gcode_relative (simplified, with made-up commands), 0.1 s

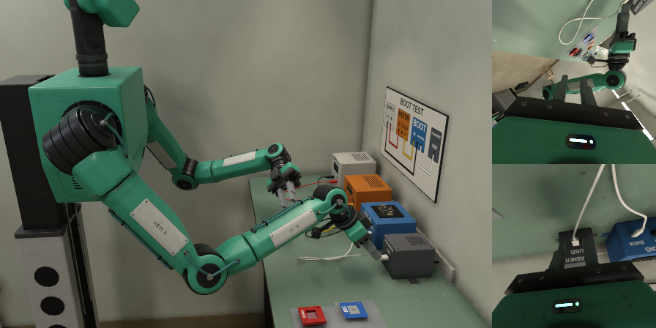R 774 -118 888, 63 0 -78, 0 100 -1, 33. L 565 59 966, 2 -93 -37, 64 -27 72, 25. Base. Camera 364 -1129 1530, 6 94 -34, 100 -7 -2

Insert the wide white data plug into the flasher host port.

T1 G91 G1 X-15.3 Y-4.9 Z10.5
